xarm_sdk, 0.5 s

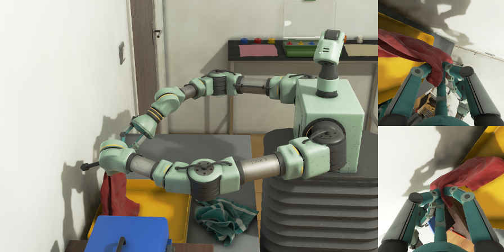R 697 7 1053, 59 57 -57, -76 14 -64, 1, tips 0 -7 146, 11 7 148, -6 1 147. L 716 87 1053, 25 -78 -58, 73 -24 64, 3, tips 0 9 147, 9 -5 149, -8 -3 148. Base. Camera 296 1465 1891, 10 -89 -45, -99 -10 -2
right.set_servo_cartesian([696.7, 7.4, 1052.8, -131.8, 30.8, -70.4])
right.set_gripper_position(7)
right.move_thumb(0.0, -6.8, 146.2)
right.move_index(11.2, 7.1, 147.6)
right.move_middle(-5.7, 0.8, 147.3)
left.set_servo_cartesian([716.0, 86.8, 1052.8, 132.0, 30.5, 42.7])
left.set_gripper_position(16)
left.move_thumb(0.0, 9.1, 147.4)
left.move_index(8.8, -5.3, 148.6)
left.move_middle(-8.0, -3.2, 148.1)
base.move(0.0, 0.0, 0.0)

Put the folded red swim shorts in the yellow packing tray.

right.set_servo_cartesian([691.1, 6.5, 1059.6, -132.9, 31.3, -71.5])
right.set_gripper_position(243)
right.move_thumb(0.0, 21.4, 126.1)
right.move_index(-25.3, -14.9, 114.2)
right.move_middle(29.4, -17.4, 112.3)
left.set_servo_cartesian([710.9, 86.2, 1059.6, 133.0, 31.3, 42.5])
left.set_gripper_position(270)
left.move_thumb(0.0, -21.8, 125.1)
left.move_index(-30.2, 17.3, 111.0)
left.move_middle(30.8, 17.2, 111.4)
base.move(-0.2, -0.2, 0.0)
